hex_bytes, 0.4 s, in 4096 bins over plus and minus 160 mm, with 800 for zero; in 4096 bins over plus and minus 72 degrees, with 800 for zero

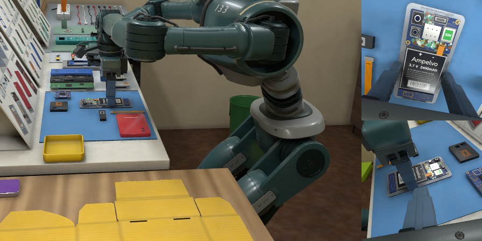R -200 434 1527, 3 46 -89, -100 0 -4, 0. L -171 467 1437, 1 100 0, -18 0 98, 61. Base. Camera 487, 2 34 94, 100 -5 0

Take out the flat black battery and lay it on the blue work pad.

800800800800800800FFF80180080D8008008008B0800800800
